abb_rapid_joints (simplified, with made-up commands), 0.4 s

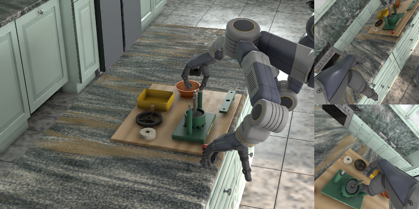R joints 15 24 -16 115 -1 -98 12, 497 -222 1073, 8 0 -100, 98 -18 8, 27, tips 15 26 124, 23 68 125, 7 67 125, -10 40 66, -21 39 59. L joints -21 100 102 122 -66 -101 -135, 369 290 1084, 0 0 -100, -82 57 0, 96, tips 15 12 123, 21 -105 124, 4 -106 125, -13 -107 122, -28 -104 102. Torso joints 696. Base. Camera 384 1392 1865, 14 -87 -47, -99 -14 -3
T_ROB_R: MoveAbsJ [15.2,24.1,-16.5,115.3,-1.1,-97.6,12.3], v10, fine, tool0;
T_ROB_R: g_MoveTo 26.9;
T_ROB_R: Set_thumb [14.7,25.6,124.3];
T_ROB_R: Set_index [23.3,67.7,125.4];
T_ROB_R: Set_middle [6.8,67.4,124.8];
T_ROB_R: Set_ring [-9.7,40.2,65.9];
T_ROB_R: Set_little [-21.4,39.4,59.3];
T_ROB_L: MoveAbsJ [-21.3,100.0,102.0,121.8,-66.2,-100.9,-135.3], v10, fine, tool0;
T_ROB_L: g_MoveTo 96.0;
T_ROB_L: Set_thumb [15.1,12.3,123.0];
T_ROB_L: Set_index [21.1,-105.3,124.3];
T_ROB_L: Set_middle [4.0,-106.4,125.0];
T_ROB_L: Set_ring [-12.5,-106.9,121.6];
T_ROB_L: Set_little [-28.1,-104.4,102.2];
Set_torso [696.1];
Set_base [0.0,0.0,0.0];

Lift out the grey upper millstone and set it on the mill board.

T_ROB_R: MoveAbsJ [15.5,18.4,-17.2,113.4,-3.2,-90.5,11.9], v100, fine, tool0;
T_ROB_R: g_MoveTo 26.5;
T_ROB_R: Set_thumb [14.9,26.2,124.3];
T_ROB_R: Set_ring [-9.8,40.1,66.0];
T_ROB_R: Set_little [-21.2,39.4,59.2];
T_ROB_L: Set_thumb [15.1,12.0,123.1];
T_ROB_L: Set_index [21.1,-105.7,124.2];
Set_base [0.1,-0.1,0.0];
